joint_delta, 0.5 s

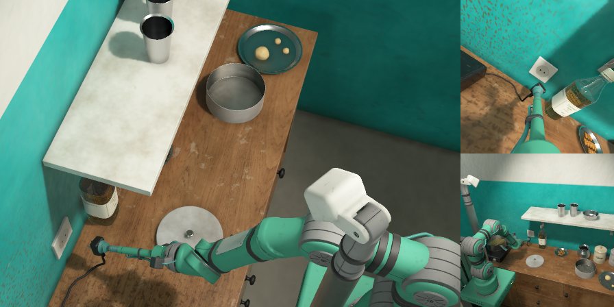R joints -89 -4 77 76 11 -38 143, 80 694 119, 3 90 -44, 71 29 64, 0. Torso joints 595. Camera -495 279 1704, 51 10 -86, 28 -96 5

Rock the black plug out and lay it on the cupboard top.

R496517384542621754398500
